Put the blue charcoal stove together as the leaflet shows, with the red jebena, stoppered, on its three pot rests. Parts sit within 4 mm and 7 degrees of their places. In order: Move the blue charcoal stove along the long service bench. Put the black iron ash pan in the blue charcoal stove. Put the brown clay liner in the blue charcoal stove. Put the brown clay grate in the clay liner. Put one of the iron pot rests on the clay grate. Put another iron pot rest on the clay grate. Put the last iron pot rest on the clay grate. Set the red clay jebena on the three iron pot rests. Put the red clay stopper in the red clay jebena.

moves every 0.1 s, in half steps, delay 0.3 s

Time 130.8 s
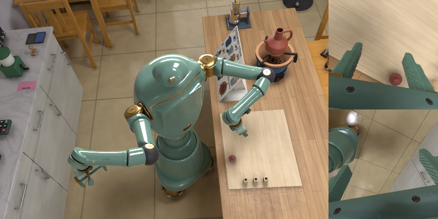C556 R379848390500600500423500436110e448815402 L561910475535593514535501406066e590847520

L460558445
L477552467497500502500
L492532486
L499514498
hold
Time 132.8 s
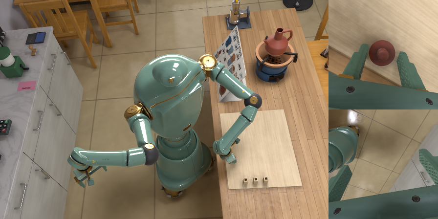C556 R379848390500600500423500436110e448815402 L547944452532594512537500407046e574865496

L498494501
L500486500
L501472502
L501454504
L508434517
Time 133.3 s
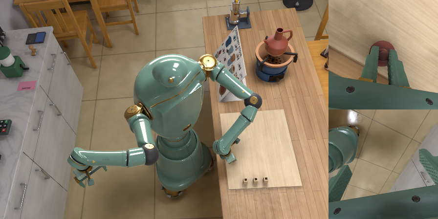C556 R379848390500600500423500436110e448815402 L547943452532594512537500407016e574865496

L517416538
L530410561500496500500
L540412580501494502500
L547418593501494502500
L548428600503492500500
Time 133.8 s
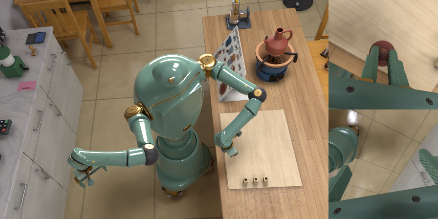C556 R379848390500600500423500436110e448815402 L550928457532594511537499407016e579855500

L550434603503492500500
L553438606503492500500
L554440608502492499500
L551444607502492499500
L551444607503492500500
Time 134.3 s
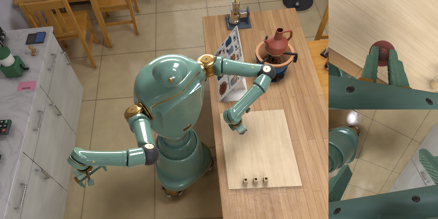C556 R379848390500600500423500436110e448815402 L562908481530595513542499409016e592841525

L551444607503492500500
L553444606502492499500
L553444606502492499500
L554444608503492500500
L553444606503492500500
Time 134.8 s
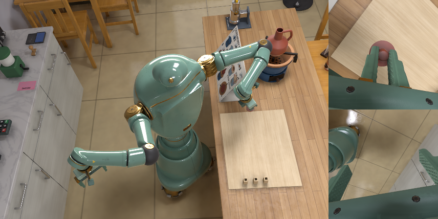C556 R379848390500600500423500436110e448815402 L576893509529595515548499412016e592835562

L543454588
L530470561503496500500
L520480538504496499500
L517482532503496498500
L516482533502496499500
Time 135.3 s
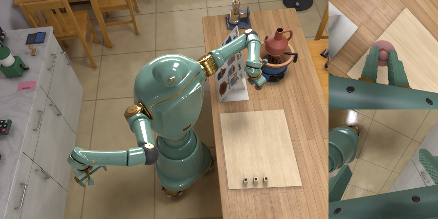C556 R379848390500600500423500436110e448815402 L589879534528595516552499415016e579847594

L517482535
L516482533
L526472553502496499500
L541456582502494499500e439470552
L551444605502492499500e426456558
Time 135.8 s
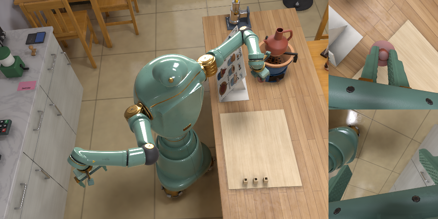C556 R379848390500600500423500436110e448815402 L594875543528594518555500416016e573847601

L555440609502492499500e427450549
L553440606502492499500e433442535
L554440605502494499500e436434525
L554440605500494497500e444432513
L554440608500492497500e461444505
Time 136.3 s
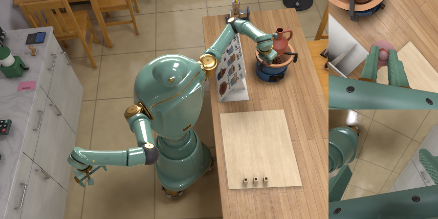C556 R379848390500600500423500436110e448815402 L606863565526595519559500419016e559839612

L554442608500492497500
L554444605502494499500
L550454600502496499500
L547468593502496499500
L535492571
